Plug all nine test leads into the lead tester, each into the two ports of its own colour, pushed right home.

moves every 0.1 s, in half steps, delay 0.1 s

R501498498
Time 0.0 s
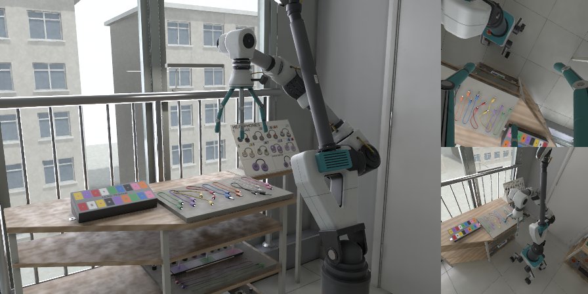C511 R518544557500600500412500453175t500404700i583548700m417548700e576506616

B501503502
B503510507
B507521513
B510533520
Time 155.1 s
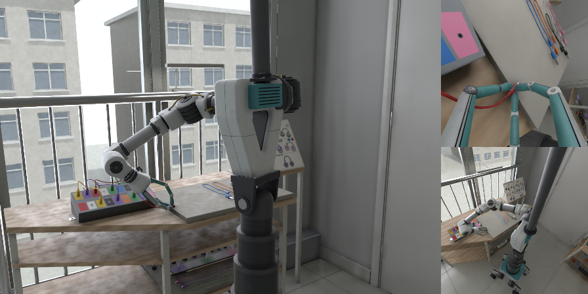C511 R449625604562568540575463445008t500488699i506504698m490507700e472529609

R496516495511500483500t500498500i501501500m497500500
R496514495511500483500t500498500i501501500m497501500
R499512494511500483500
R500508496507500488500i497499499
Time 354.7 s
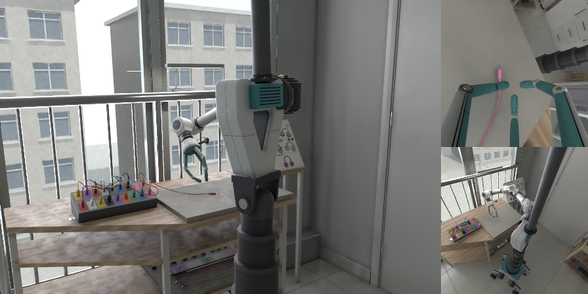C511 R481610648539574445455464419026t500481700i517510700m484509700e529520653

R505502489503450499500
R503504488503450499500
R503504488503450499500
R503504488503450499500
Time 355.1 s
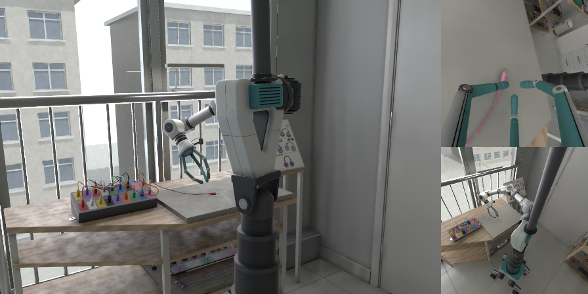C511 R483611647555574461483465408026t500481700i517510700m484509700e521518651

R503506488503450499500
R506506487503450499500
R506508487503450499500
R506508487503450499500
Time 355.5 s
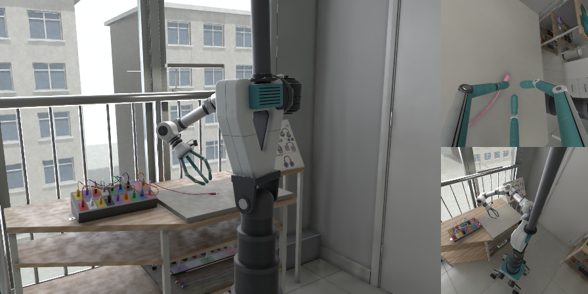C511 R484612647563574477506466406026t500481700i517510700m484509700e517516649

R506510487503450499500
R506510487503452499500
R507514488501460498500e480488490
R506520490500468500500
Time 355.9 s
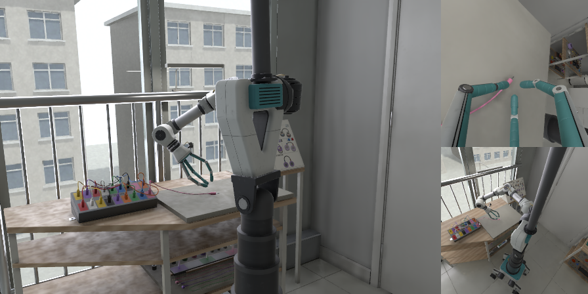C511 R485614646567574496531467411026t500481700i517510700m484509700e514513648

R507522493500480500500
R506518494
hold
R504504498
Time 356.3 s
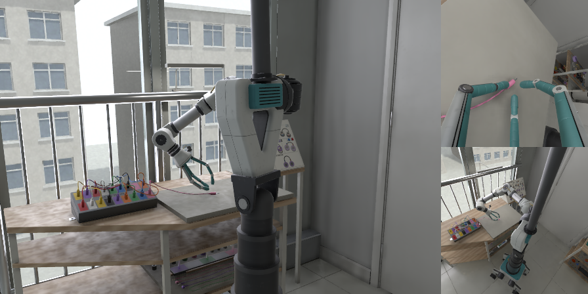C511 R486617646567574503541467415026t500481700i517510700m484509700e512513647

hold
hold
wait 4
R500498500
hold
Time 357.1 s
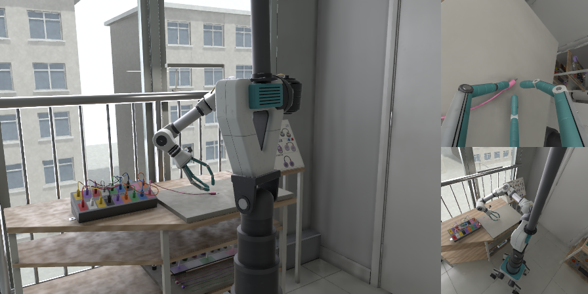C511 R487618646567574503541467415026t500481700i517510700m484509700e512513647

hold
hold
R507508500501500494500
R513516501502502489500
R516526501501502487500
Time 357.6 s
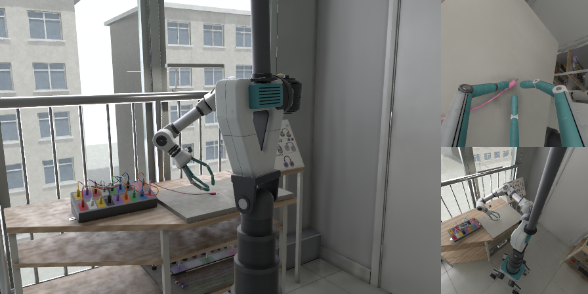C511 R487618647567574503541466415026t500481700i517510700m484509700e512513647

R515528502
R512528500500500493500
R507522500e501528498
R504512498501500498500
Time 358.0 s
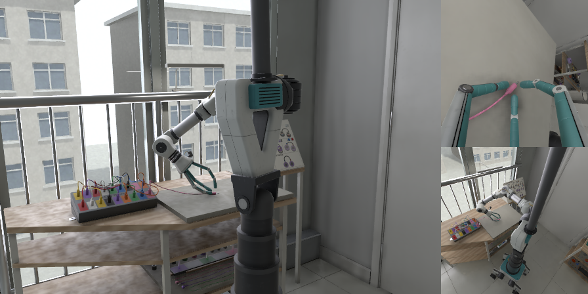C511 R490623647572569503538464415026t500481700i517510700m484509700e509519645

hold
Rm499500500
Rt500502501i497498500m503498500
Rt500504501i495497500m504497500
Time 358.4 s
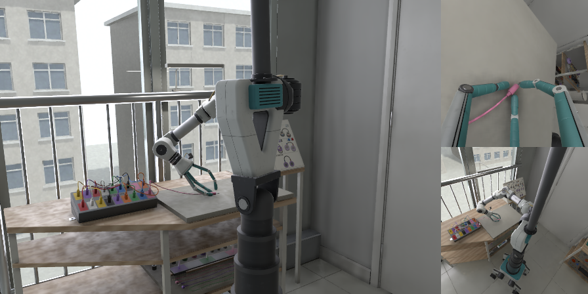C511 R490624647572569503538464415025t500481699i517510700m484510700e509520646

Rt500505500i495497500m504497500
Rt500506500i495497500m505497500
Rt500503499i497498499m503498499
Rt500505499i495497498m506497498
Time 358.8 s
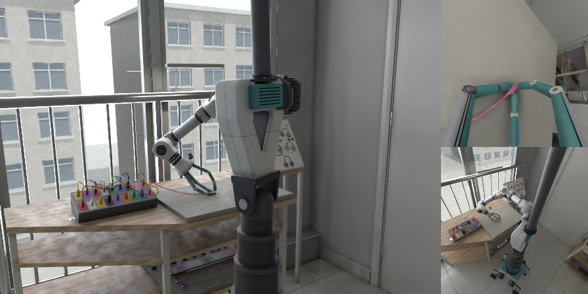C511 R490625647572569503538464415014t500487700i511506700m488507700e509520646

Rt500504498m505496498
Rt500505498i496498498m505495498
hold
Rt500504499i498499500
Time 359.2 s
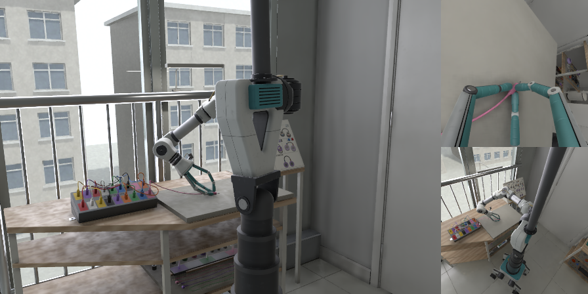C511 R490625647572569503538464415008t500488699i506504698m490507699e509520646

hold
hold
hold
R495488490500498500500
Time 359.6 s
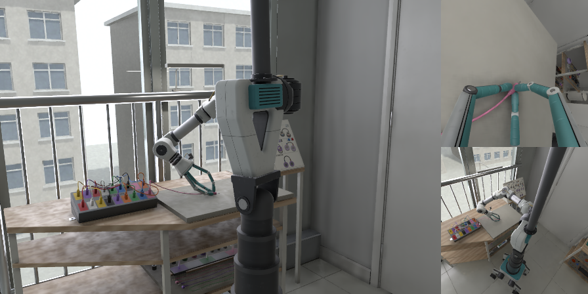C511 R490625647572569503538464415007t500488699i505503698m490507699e509520646

R487476480500494500500
R466462460500484500500m504493498
R446454438500476500500
R427458417500470500500
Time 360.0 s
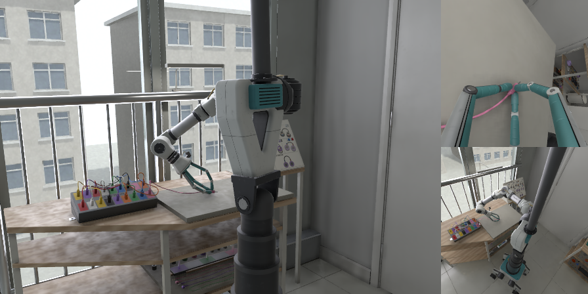C511 R487621644572569507542464417007t500488699i505503698m490507699e508518645

R413466401501468498500
R407478395501468498500
R405488391501470498500
R405498391500470500500
